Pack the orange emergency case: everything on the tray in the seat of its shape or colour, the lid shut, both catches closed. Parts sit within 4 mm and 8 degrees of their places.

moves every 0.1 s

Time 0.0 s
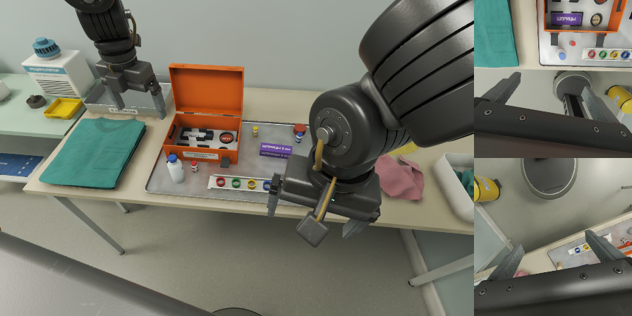C550 R532590290500600500405500530110e591502292 L443594366500600500595500470110e399508326

hold
B500500503
B500500511
B500500523
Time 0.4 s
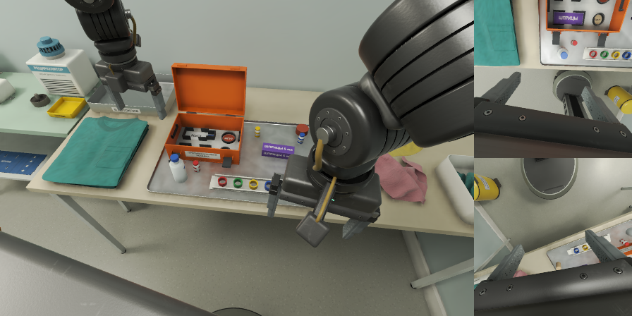C550 R532590290500600500405500530110e592502291 L443594366500600500595500470110e399508327

L498500500 B500500535
B500500545
L497500499 B500500554
B500500562
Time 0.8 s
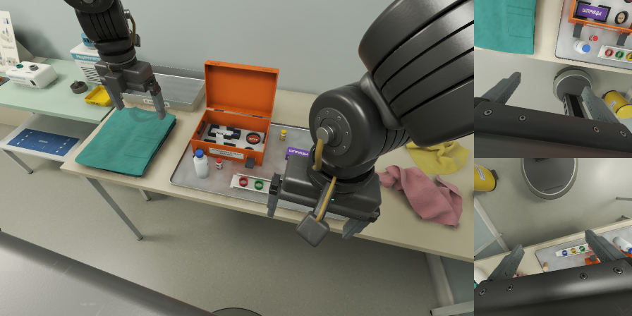C550 R532590290500600500405500530110e593502290 L442594366500600500595500470110e401508328

R499500500 B500500569
B500500574
B500500579
L499500499 B500500580
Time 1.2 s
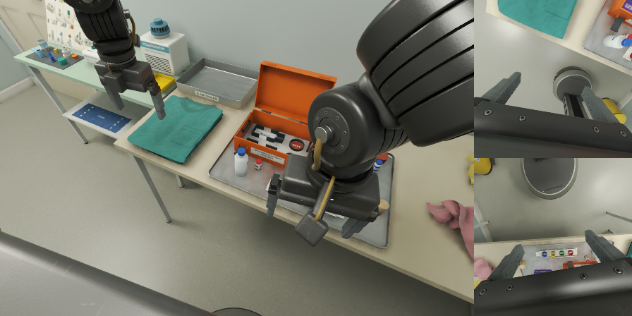C550 R532590290500600500405500530110e593502289 L442594365500600500595500470110e401508329

R499499499 B500500579
B500500579
B500500575
B500500572
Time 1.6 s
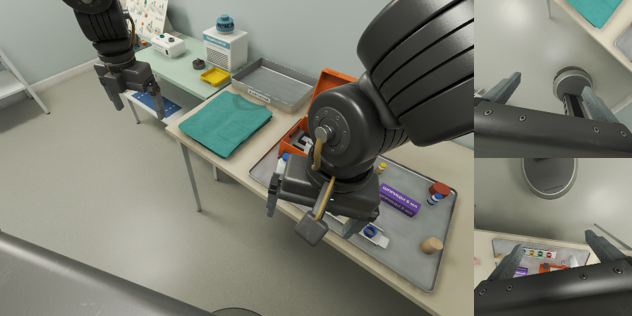C550 R532590290500600500405500530110e593502290 L442594365500600500595500470110e401508328

B500500565
B500500557
L501499500 B500500548
L502499500 B500500539
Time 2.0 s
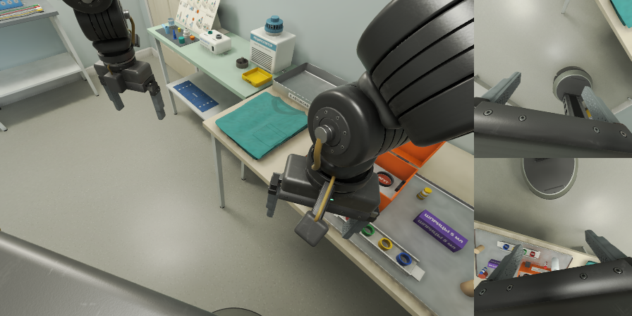C550 R532590290500600500405500530110e593502291 L443594365500600500595500470110e400508327

R502500499 B500500527
L502500500 B500500516
L503500501 B501500506
B507500501
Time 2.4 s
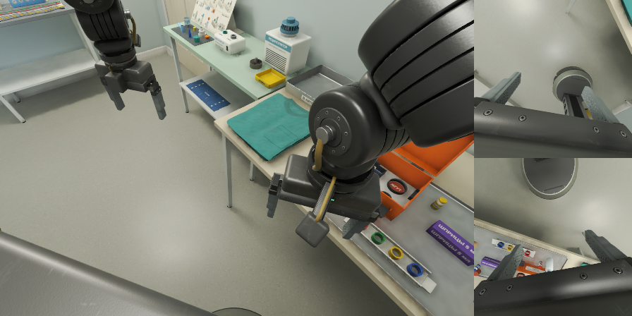C550 R532590290500600500405500530110e592502292 L443594366500600500595500470110e399508326

B517500499
B529500500
L501502504 B539500500
B548500500
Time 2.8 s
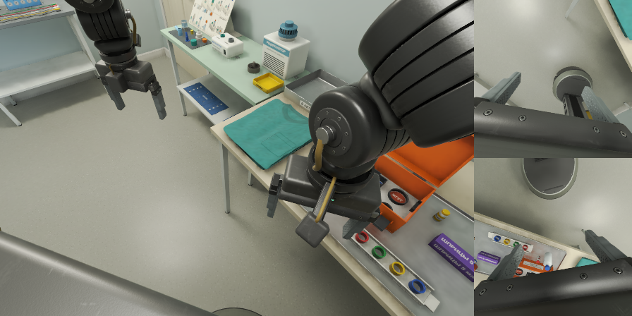C550 R532590290500600500405500530110e591502290 L443594366500600500595500470110e398508324

B556500500
B561500500
R501500500 B566500500
B568500500
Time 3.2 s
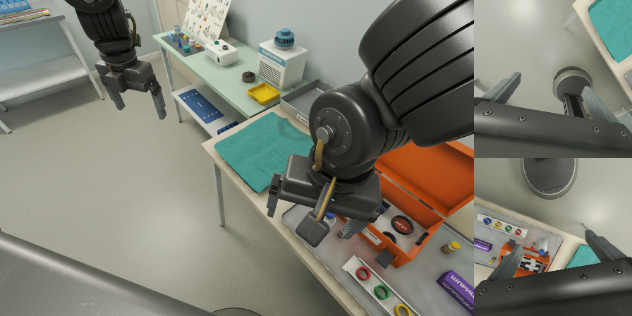C550 R532590290500600500405500530110e590502289 L443594366500600500595500470110e398508323

B568500500
B567500500
B564500500
B557500501
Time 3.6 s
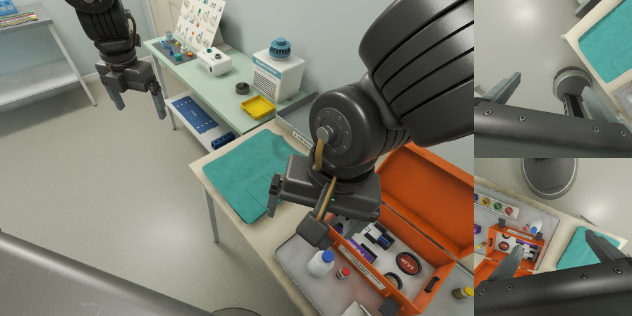C550 R532590290500600500405500530110e590502288 L443594365500600500595500470110e398508322

B550500501
B542500500
B533500500
B522500500
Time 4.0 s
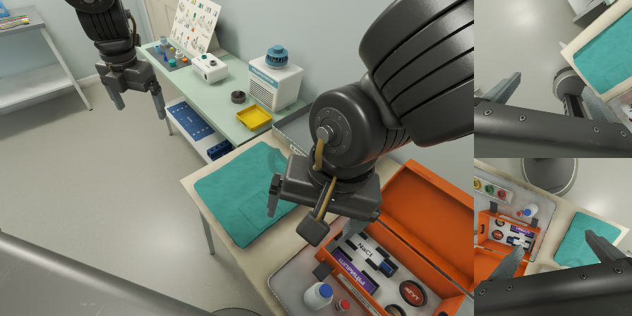C550 R532590290500600500405500530110e591502290 L443594365500600500595500470110e398508324

B511500500
B502500496
B499500488
B499500476
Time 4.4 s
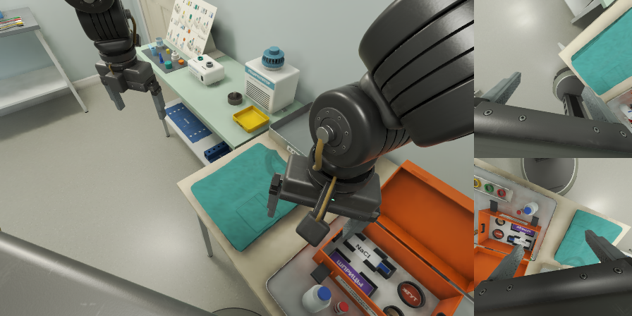C550 R532590290500600500405500530110e592502294 L443594366500600500595500470110e398508326

L502500501 B500500464
R503501502 L504501503 B500500454
B500500445
B500500437
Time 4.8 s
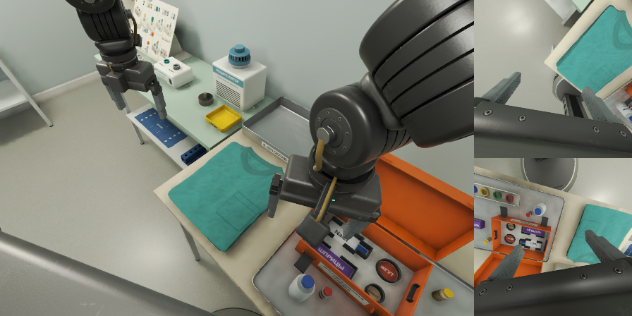C550 R532590290500600500405500530110e590502294 L443594366500600500595500470110e396508323

B500500431
L501499499 B500500425
R501500500 B500500422
B500500422
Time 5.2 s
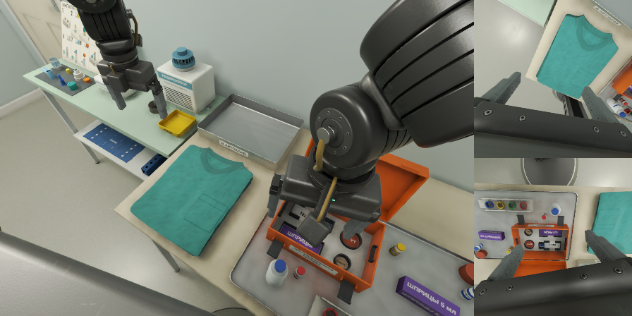C550 R532590290500600500405500530110e589502295 L444594366500600500595500470110e396508323

B500500421
B500500421
B500500426
B500500431
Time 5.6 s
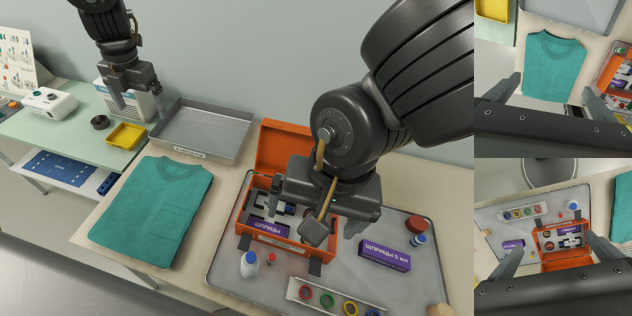C550 R532590290500600500405500530110e589502295 L443594366500600500595500470110e396508324

B500500436
L499500500 B500500445
L499500499 B500500454
B500500465
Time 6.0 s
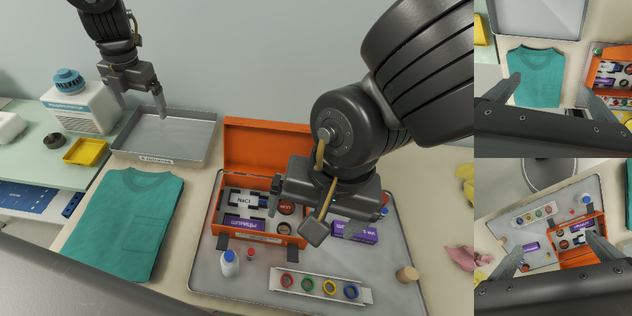C550 R532590290500600500405500530110e590502293 L443594366500600500595500470110e397508325

L498500499 B500500476
B500500487
R498500500 L497500499
hold
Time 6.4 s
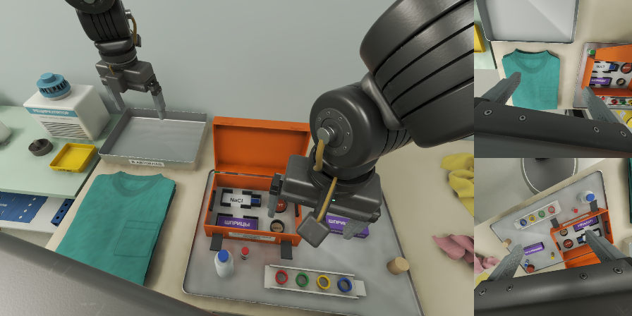C550 R532590290500600500405500530110e591502292 L443594366500600500595500470110e399508326

hold
hold
hold
R509509504500504501460
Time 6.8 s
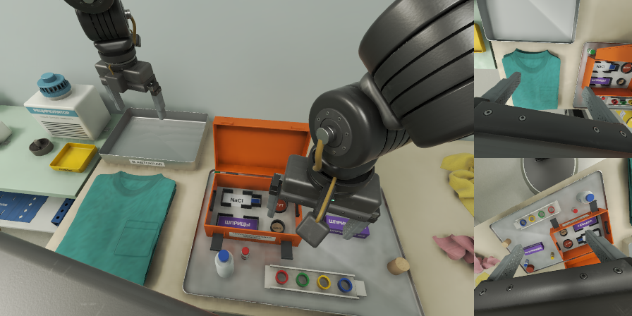C550 R532590290500600500405500530110e591502292 L443594366500600500595500470110e398508326

R518520510500509501460
R529532516500517502460
R536540520500523504500
R541545522500528505464
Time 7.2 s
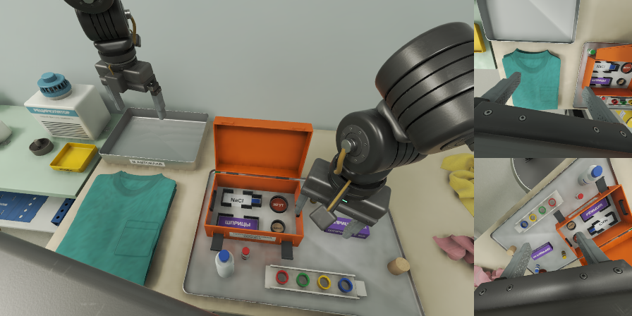C550 R545604297496600500416496554073e603513294 L443594366500600500595500470110e399508326

R542546522500532505500
R541546522499534504500
R540546522498535505500e541542484
R541547523498536505500
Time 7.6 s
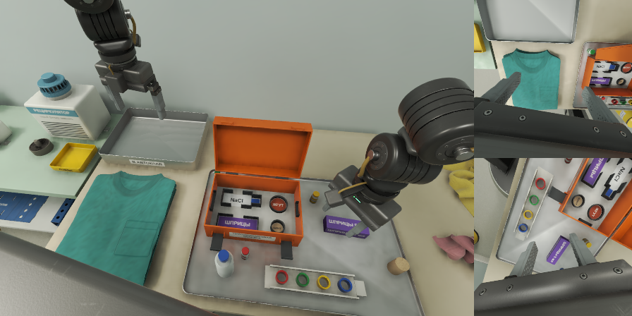C550 R561623306489599501451494587058e622533290 L443594366500600500595500470110e399508326

R542546524498536505500
R542546523497534506500
R541546523497532506500
R538546521497528505500
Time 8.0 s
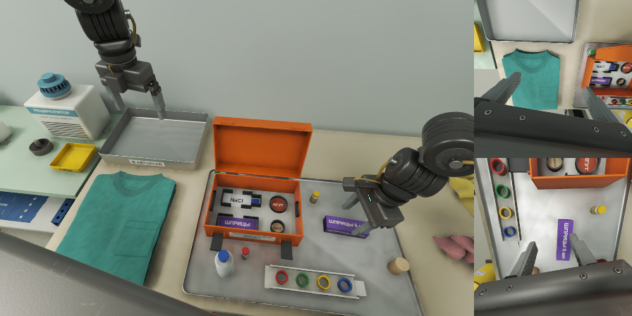C550 R576640314483598502491496600058e635549281 L443594366500600500595500470110e398508326

R533543520497524504500
R522537515498517503500
R511528509499510501500
R503516504
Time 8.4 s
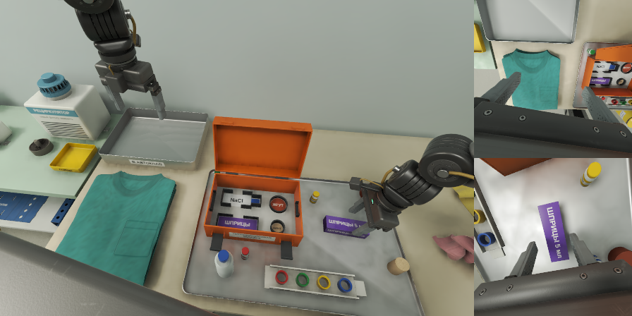C550 R586656320480598503517501599058e637561277 L443594366500600500595500470110e398508326

R500505502501501500500
hold
hold
hold
hold
